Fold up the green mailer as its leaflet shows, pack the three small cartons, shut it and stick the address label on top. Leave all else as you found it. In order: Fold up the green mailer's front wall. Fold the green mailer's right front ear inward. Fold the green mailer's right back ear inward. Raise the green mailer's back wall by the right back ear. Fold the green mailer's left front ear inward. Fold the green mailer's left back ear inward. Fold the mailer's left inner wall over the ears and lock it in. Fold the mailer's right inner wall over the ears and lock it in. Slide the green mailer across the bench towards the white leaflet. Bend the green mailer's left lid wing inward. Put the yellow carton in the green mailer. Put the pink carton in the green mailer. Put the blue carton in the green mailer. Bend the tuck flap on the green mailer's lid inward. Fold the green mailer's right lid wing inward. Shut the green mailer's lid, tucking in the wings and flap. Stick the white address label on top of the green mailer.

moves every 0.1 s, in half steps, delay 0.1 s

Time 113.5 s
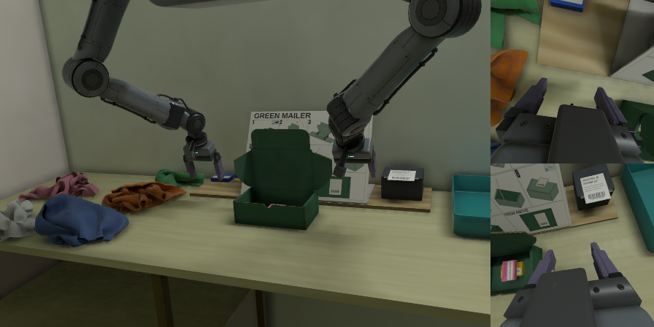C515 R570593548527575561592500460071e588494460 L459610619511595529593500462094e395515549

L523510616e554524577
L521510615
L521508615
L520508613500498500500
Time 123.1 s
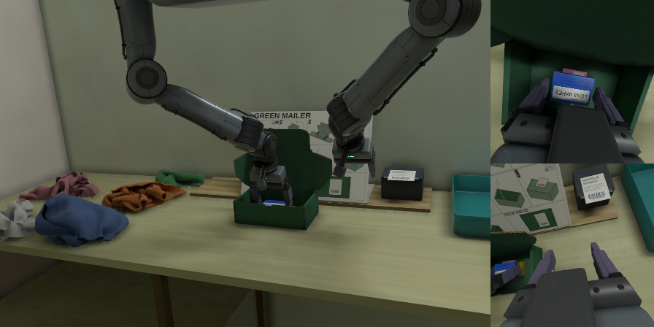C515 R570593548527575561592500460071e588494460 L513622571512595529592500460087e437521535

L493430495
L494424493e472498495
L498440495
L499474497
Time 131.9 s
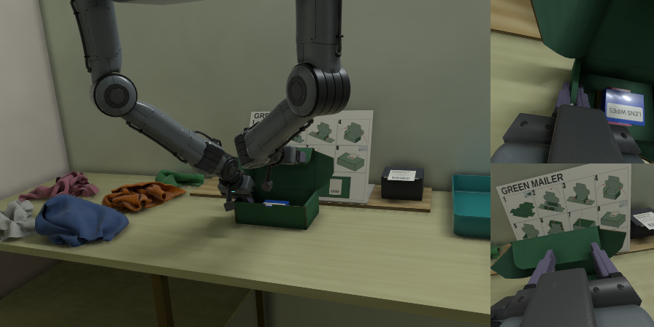C515 R527586576537532587592500460071e532524460 L492624585526576560592500461013e421525515

R529484443484500506500
R558492433473502513500
R577500430463502515500
R586506434461500516500e589470444
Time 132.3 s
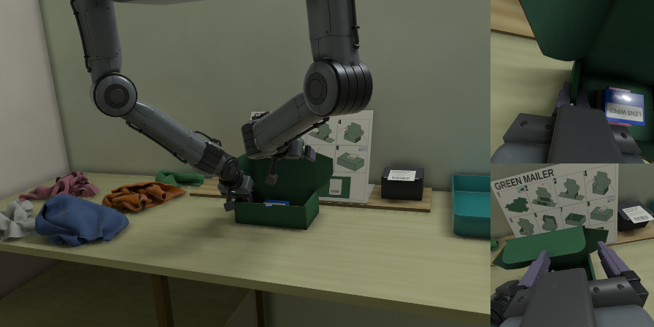C515 R532583564535545582592501460094e540522447 L492624585526576560592500460013e421525515

R585514442457498519500
R585526464455500520500
R580536486453500519500
R579540498453500519500e511504524
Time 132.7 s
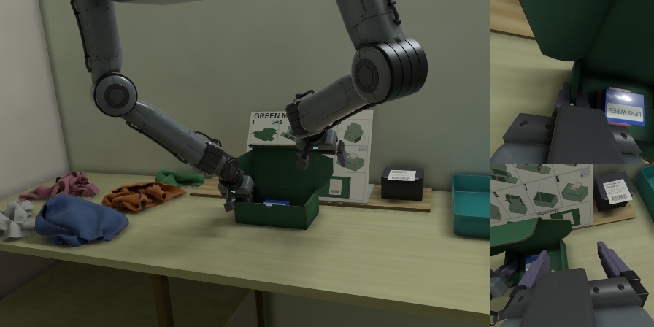C515 R551586552527573562592500460094e559516438 L492624585526576560592500460013e421525515

R578540500453500519500e463524541
R567544511452500521500e442538580
R561546526452500521500e447538625
R545542547457500521500
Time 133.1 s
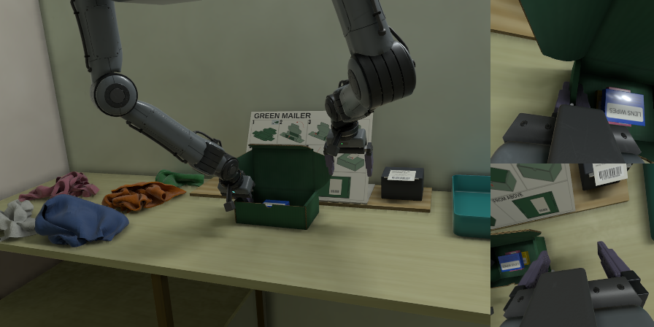C515 R568595553515594532592500460094e555520449 L492624585526576560592500460013e421524515

R527538564462500519500
R517528562468498515500
R515520547474498511500
R509512525485500505500
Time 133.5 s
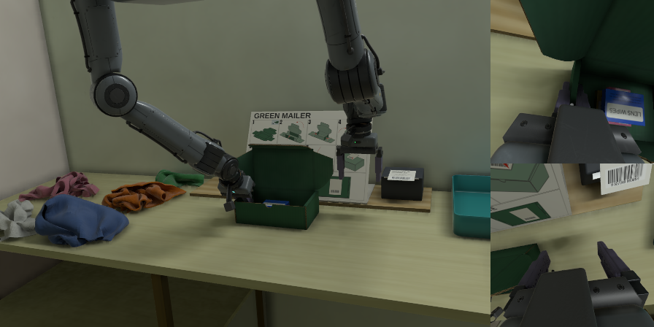C515 R575604566501600504592501460094e552521483 L492624585526576560592500460013e421524515

R503504508
hold
R502502496500500500500
hold
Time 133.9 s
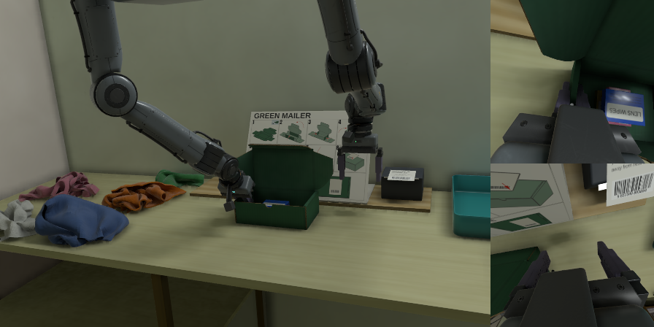C515 R576605569499600497592500460094e554518491 L492624585526576560592500460013e421524515

R497500501
R480502507492500503500
R460504512487498505500
R460502503490498504500
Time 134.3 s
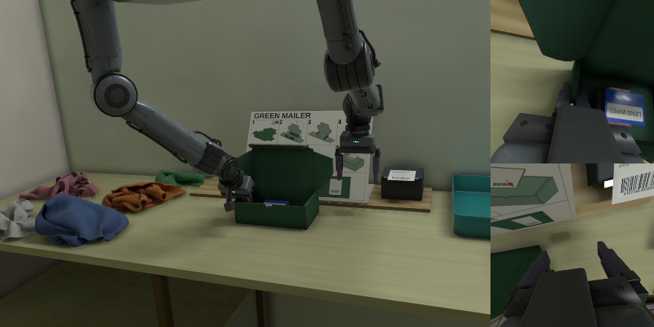C515 R573606570497600493592500460094e553518494 L492624585526576560592500460013e421524515

R470500483
R479500474
R479500474
R473500476
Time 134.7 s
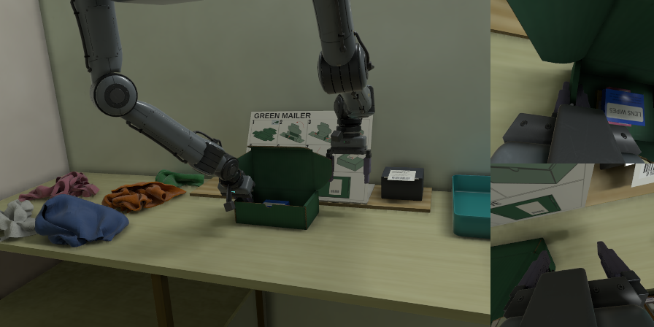C515 R567605567496599490592500461094e550518493 L492624585526576560592500460013e421524515

R468500478
R463500484
R463498491
R462498497
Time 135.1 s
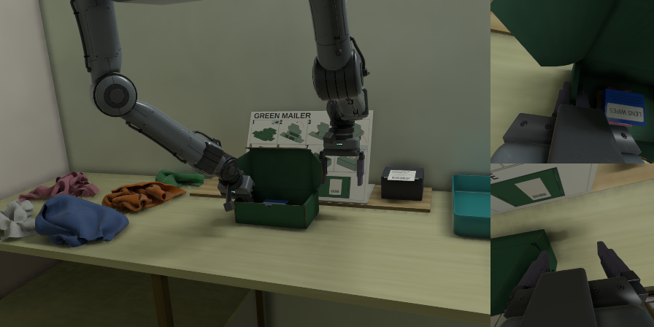C515 R561605563496599490592500461094e546521487 L492624585526576560592500460013e421524515

R465500500503500499500
R478512501513500495500
R491528496524500490500
R496534494524500490500
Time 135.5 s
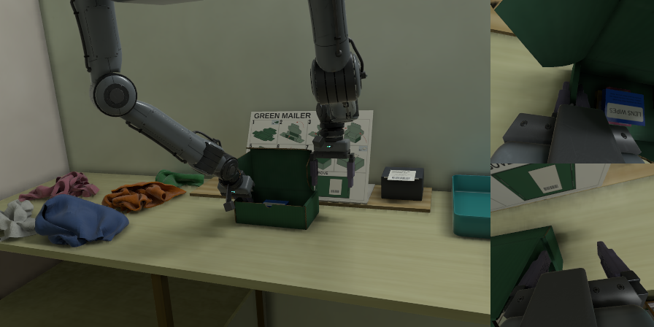C515 R555607563499600496592500461094e544522483 L492624585526576560592500460013e421524515

R495532496518498493500
R496526498510498496500
R496522498
R497518501
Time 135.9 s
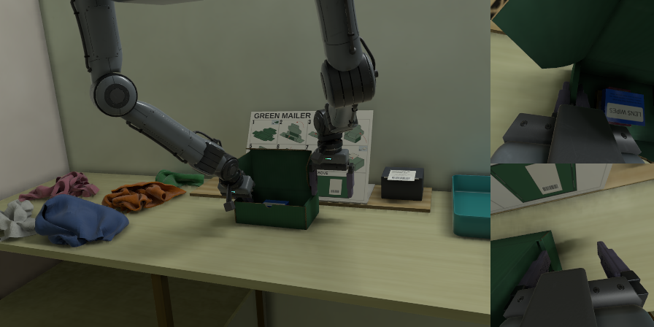C515 R554613562503600508592500461094e548523475 L492624585526576560592500460013e421524515

R499518502
R500518500
R500518500500502496500 L499512497
hold
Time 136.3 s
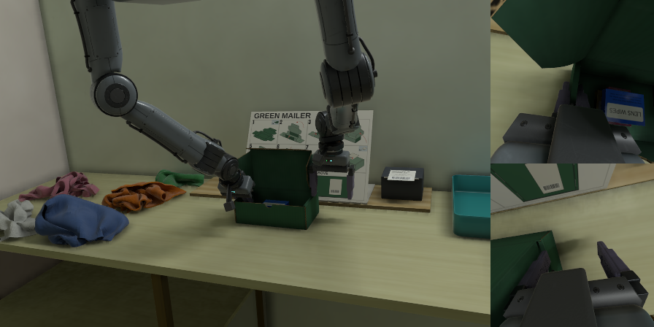C515 R554614562501600508592503462094e548523476 L492624585526576560592500460013e421524515

hold
L499510497497500501540
L499508497497500501540
L499504497497500501540
L498496495497500501540
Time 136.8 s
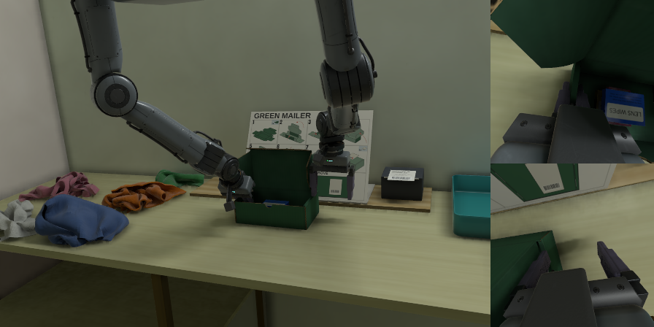C515 R554614562500600509593504462094e548523476 L492624585525576560592501460013e421524515

L493466482496500500540
L481434473496500500540
L467426475495498502540
L457432488488498503540e431490484
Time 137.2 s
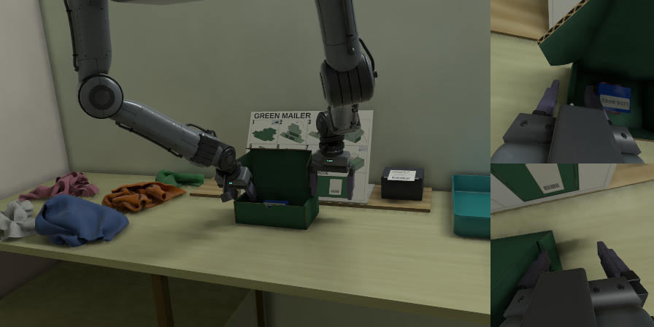C515 R554614562500600509593504462094e548523476 L490614581525577558592500460058e414524511

L438450513477496508529
L421470532471494512500
L416476539468494510500
L418476541466494509500
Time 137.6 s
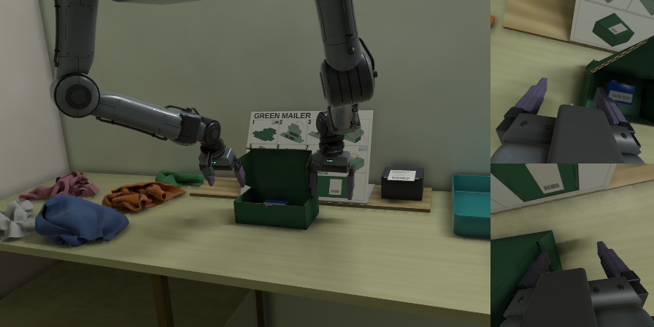C515 R554614562500600509593504462094e548523476 L476605584518588544593499464094e401522510

L434476553467494512500
L458478563469490511500
L492480575472488510500
L520484580475486507500
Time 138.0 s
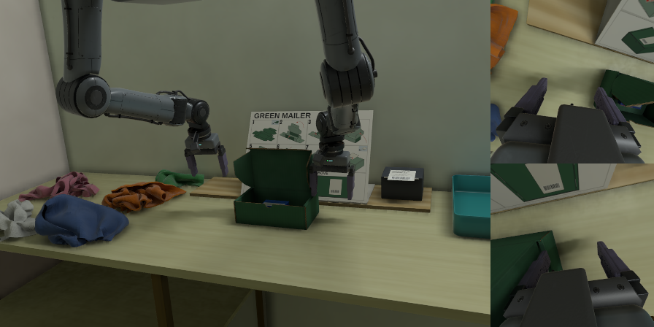C515 R554614562500600509593504462094e548523476 L465600594510596525595498469094e405523512

L548482577478484506500
L563484557482486506500
L577488517490490502500
L585492479497492501500
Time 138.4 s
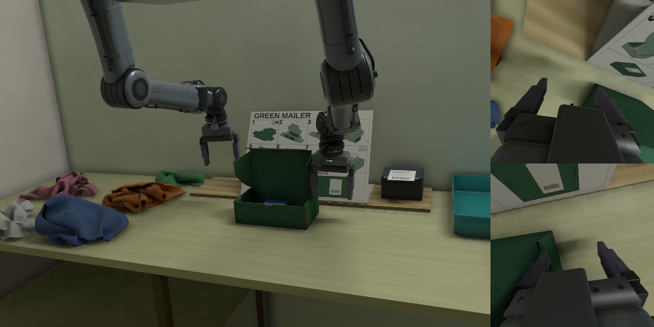C515 R554614562500600509593504462094e548523476 L476596610504600508598498481094e425523530

L589496459500494500500
L584496455503494499500
L560496456503492497500
L533500458503492497500
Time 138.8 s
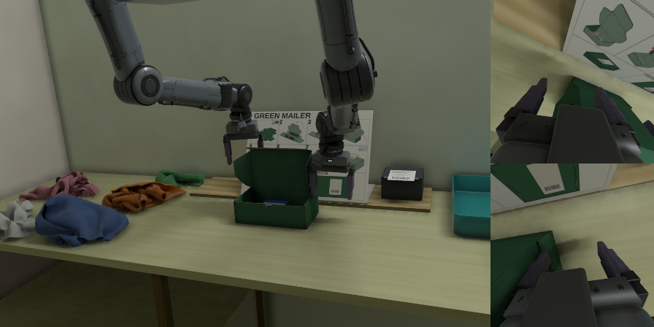C515 R554614562500600509592504462094e548523476 L495595602504600508599498486094e432522532

L513500475
L501500492
hold
L498500499500500500500
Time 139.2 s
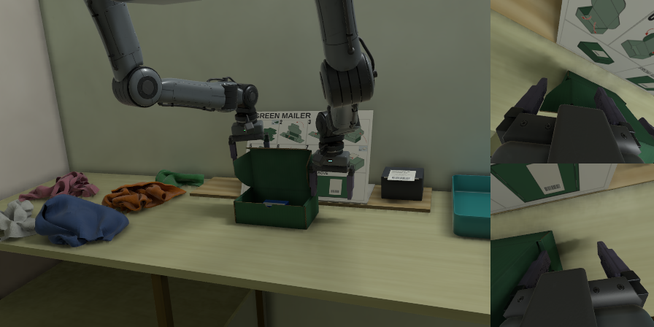C515 R554614562500600509592504462094e548523476 L498595597504599510599497489094e432522529

L499500497500498500500
L500502485503492497500
L502502470506484496500
L508502466506480496500
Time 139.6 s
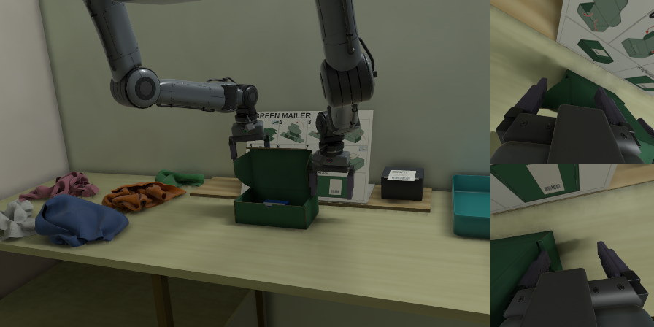C515 R554614562500600509592504462094e548523476 L498595595505599512600495493094e431522528

L517502475507482494500
R499514497499502491500 L521502481
R499514497502502490500 L523500486
R498514499505502489500 L523500488503502499500
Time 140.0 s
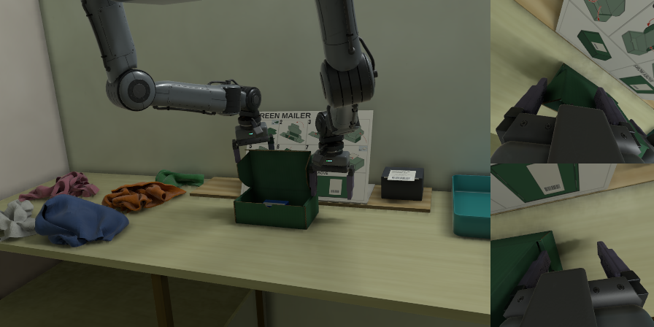C515 R554614562501599510592503462094e548523476 L502595590507599516600493503094e429523525

R499514497509502489500 L518502488507504499500
R499512497520502484500 L506504485515502495500
R498508499528502479500 L496506483524500490500
R497508497533502479500 L492510477531502487500
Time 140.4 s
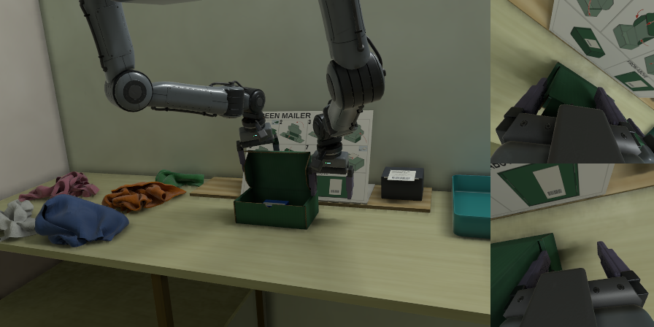C515 R554613563506597522592503462094e550523470 L505595587510597524599489502094e428523525

R496508494532502481500 L490512476533502488500e437500506
R496508494532500481500 L490512476533502488500
R496506494529498482500e516494478 L491514479534502486500
R497506492529500482500 L490516478534502486500
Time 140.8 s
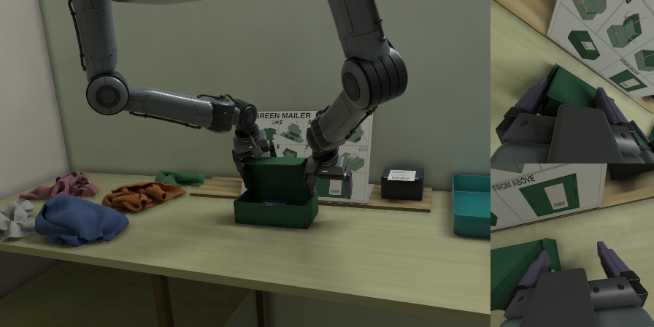C515 R554612563518586547592503461094e556521459 L504597583520586546598479497094e415524525

R497506492529500482500 L491518481535500489500
R496504490529498482500 L492520484533500488500
R496504490529498482500 L492520488531500487500
R496504490527500483500 L493520491530500491500
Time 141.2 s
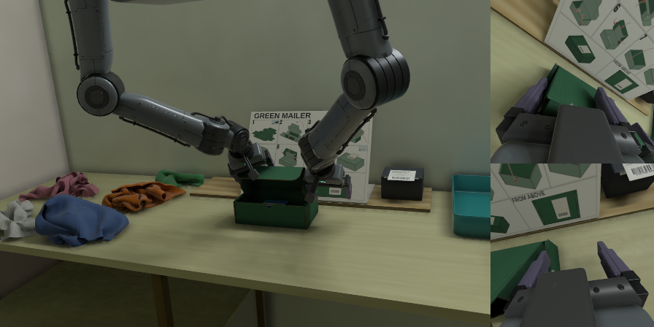C515 R554611562526572565592502461094e556521455 L502600580527572564595471492094e412524522

R495506491521500485500 L494520493527500492500
R496506494513498490500 L500522496521502491500
R498504495505498493500 L502526496515502495500
R500498496 L503524499
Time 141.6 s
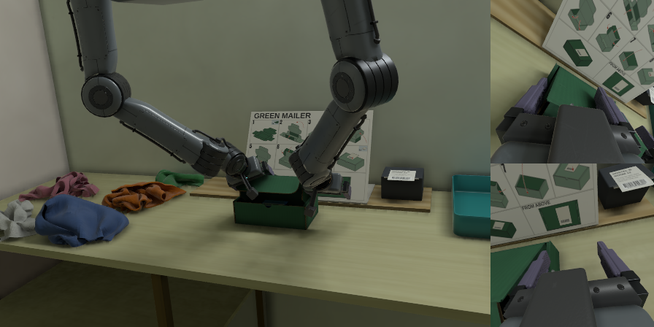C515 R553611560531555577592502461094e551522455 L501605578533555577593465485094e416524519

R501490492 L502522501503500499500
R503480471
R505472448e532484450 L502516501
R494476422496500500500
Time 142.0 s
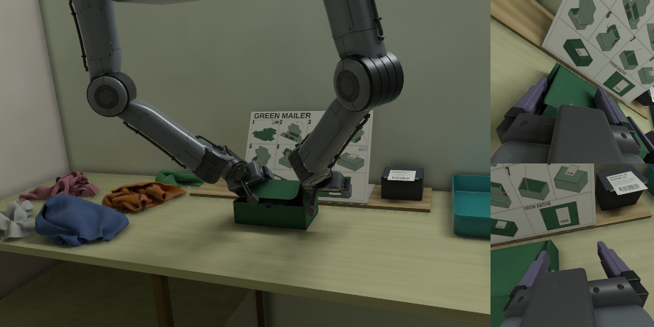C515 R553608558532555577592501461094e552521451 L501606578533552579592465484094e420524517

R478482408492500503500
R466484401492500503500
R463482406493500501500
R443486445493500501500
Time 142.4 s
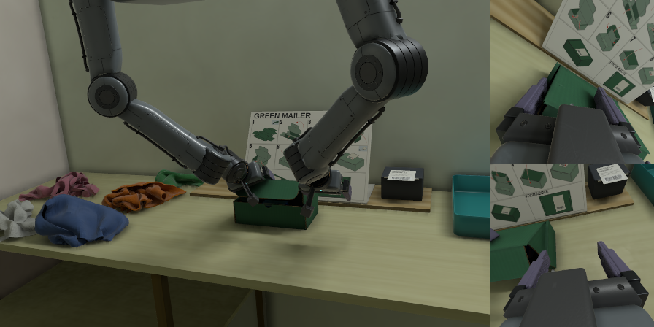C515 R549604538531559575592500462094e557516436 L501607578533552579593465485094e421525517

R422488495495500502500e461510501
R409490531495500502500e446524525
R415492542495502502500e438526535
R448496530
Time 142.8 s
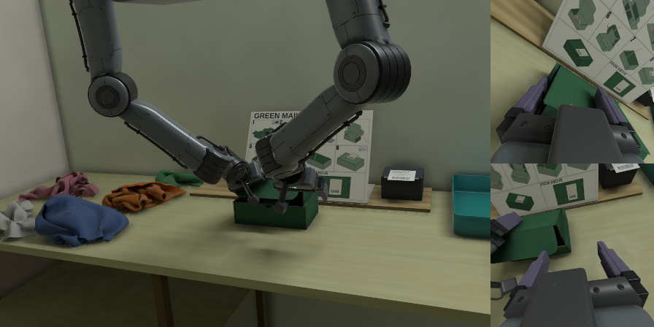C515 R530601535530564571592500462094e549516434 L501607578532552579593466485094e421524517

R485498509
R503500497
hold
hold
hold
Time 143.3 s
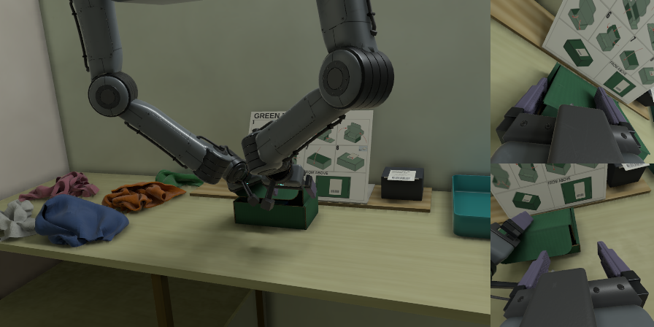C515 R526600538530564571592500461094e544518437 L501607578532552579593466485094e421524517

R503500499
R505500498
hold
hold
hold
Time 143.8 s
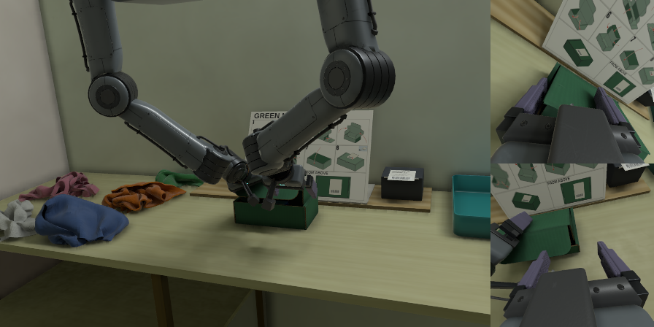C515 R526600538530564571592500461094e544518437 L501607578532552579593466485094e421524517

R505518504
R508534512500498500500
R509534519
R511528520
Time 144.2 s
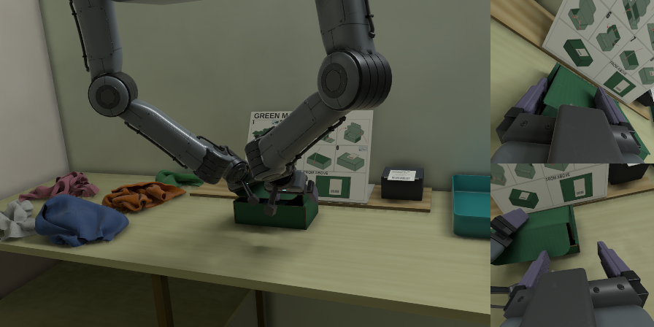C515 R527605540529564571592500462094e543519439 L501607578532552579593466485094e421524517

R511522520
R511516520
R509510519
R510506517 L500514500498502499500
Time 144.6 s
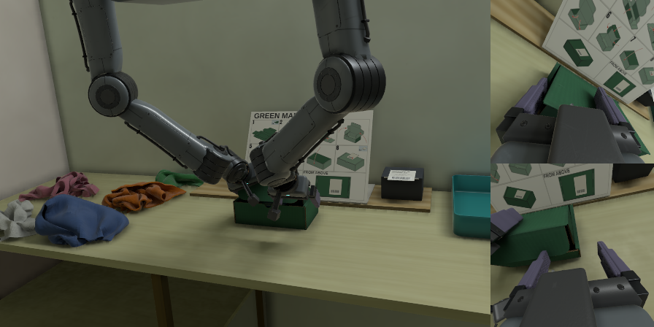C515 R529609544529564571593500462094e542521444 L501607578532552579593466485094e421524517

R507506509 L500516494508504501500
R504506502 L499516487519506501500
R500508496 L499518482522508500500
R499510493 L500518480519510501500
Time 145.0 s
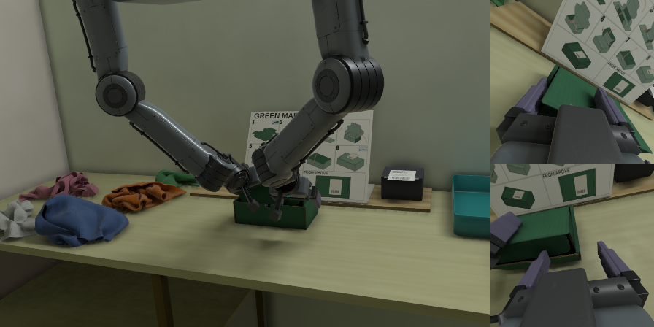C515 R530611546529564571593500462094e542521445 L501607577533543584593469480093e426524515

R499508493 L498516484508508501500
hold
hold
L498514490
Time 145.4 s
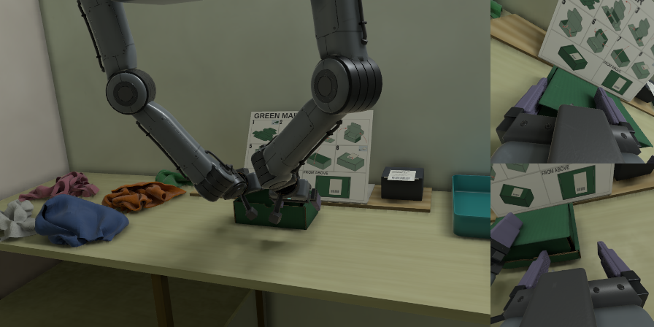C515 R529612545529564571593500462094e541521446 L501607576535536586593472474094e432524513

R501500498500502500460
R496500490500502500460
R495498476500500500460
R503490458502502501460 L498514490496500498500
R520482443507504503460 L498512490496500500500
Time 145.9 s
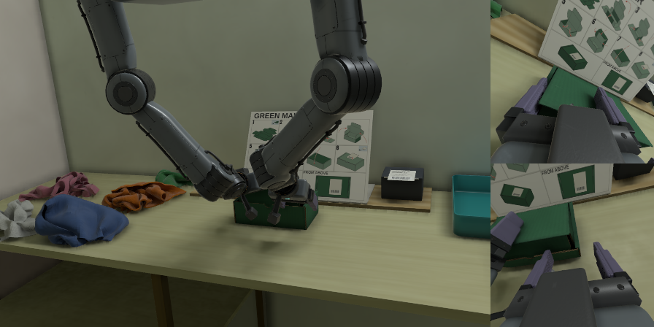C515 R529611543529564571592501462073e541521444 L501607576535536586592472474094e432524513

R541472435513508505466e540476445 L499506491490504509500
R559462436517510507500 L499498491484506517500e438506528
R566460441520510510500 L497492492485510524500
R568462453522512514500 L495488496489514530500
